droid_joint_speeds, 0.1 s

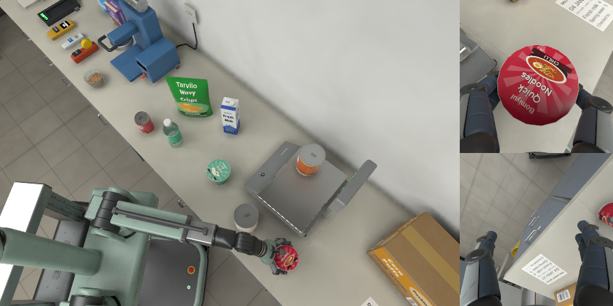R joints 0 103 228 0 -103 -90, 682 -170 180, 0 0 -100, 0 100 0, 126, tips 0 -75 146, 12 74 147, -12 74 147. L joints -7 88 70 -1 -45 91, 702 92 86, 68 -8 -73, -11 -99 0, 79, tips 0 51 146, 12 -46 147, -12 -45 147. Torso joints 675. Camera 565 -47 1338, -9 42 -90, 99 10 -6

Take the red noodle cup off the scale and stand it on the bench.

[0.00, 0.00, 0.000, 0.00, 0.00, 0.00, 0.00, 0.000, 0.000, 0.000, 0.000, 0.000, 0.000, 0.000, 0.000, 0.000, 0.00, 0.00, 0.000, 0.00, 0.00, 0.00, 0.36, 0.000, 0.031, 0.000, 0.000, -0.021, -0.010, 0.000, -0.021, -0.010, 0.000]
